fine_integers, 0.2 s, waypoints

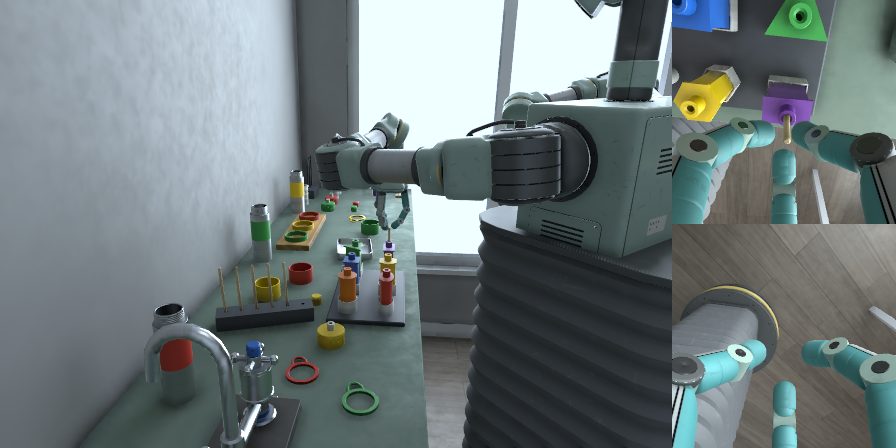R 416 -256 209, -1 0 -100, -38 -93 0, 31, tips 0 -24 147, 20 12 146, -20 12 146. L 545 58 168, 0 1 -100, 100 -6 0, 15, tips 0 15 147, 14 -8 146, -13 -7 146. Base. Camera -372 778 546, 81 -50 -31, -53 -85 -2
41570,-25575,20908,30833,-6004,-147,3070,0,-2375,14683,2007,1183,14639,-1974,1180,14625,54534,5813,16832,-22775,-21490,-157,1501,0,1524,14655,1432,-821,14599,-1274,-747,14625,0,0,0

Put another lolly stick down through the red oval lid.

41534,-25526,20855,30849,-5901,-149,3034,0,-2374,14687,2010,1158,14562,-1988,1165,14627,54082,10792,18832,-21863,-22511,-15,2118,0,2024,14655,1732,-1021,14599,-1674,-947,14625,1,-15,-1
